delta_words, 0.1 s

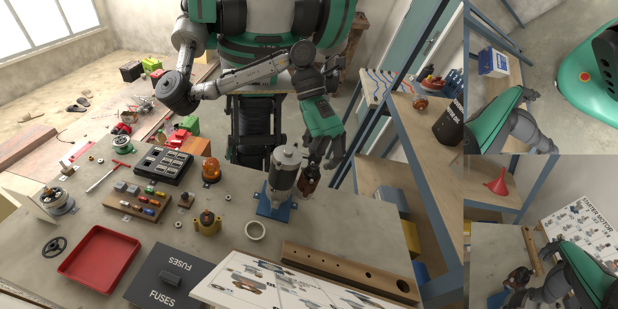R 213 357 375, 1 100 -1, 45 -1 -89, 64, tips 15 7 125, 24 86 125, 6 86 125, -10 40 66, -22 39 60. L 430 958 795, -1 88 48, -4 -48 88, 96, tips 15 12 123, 21 -106 124, 4 -106 125, -13 -107 122, -28 -104 102. Base. Camera 1447, 1 70 72, 100 -1 0

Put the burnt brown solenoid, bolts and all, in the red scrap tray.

R down 6 away 1 open 1t500500500i500500500m500500500r500500499l500500500 L right 0 B500500500
